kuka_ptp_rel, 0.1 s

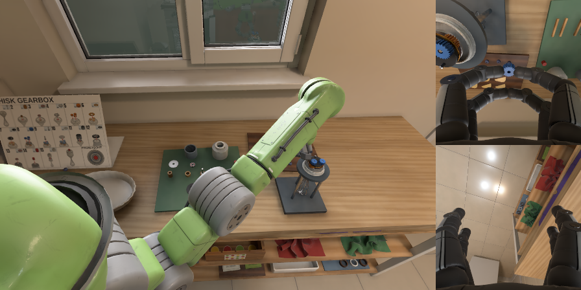R joints 30 1 97 20 109 160 29, 474 -426 185, 0 0 -100, 64 77 0, 126, tips 18 -74 147, 18 74 147, -18 74 147, -18 -74 147. L joints -20 19 83 12 36 -132 2, 614 55 202, 22 13 -97, -47 88 1, 11, tips 18 14 131, 18 -13 131, -18 -6 130, -18 6 130. Torso joints 695. Base. Head 28 46. Camera 105 36 703, 61 33 -72, 47 -88 0

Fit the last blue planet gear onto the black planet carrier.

L: PTP_REL {A1 -1.50, A2 5.48, A3 -4.18, A4 -1.84, A5 -0.47, A6 0.34, A7 1.02}
L: GRIP(0.0)
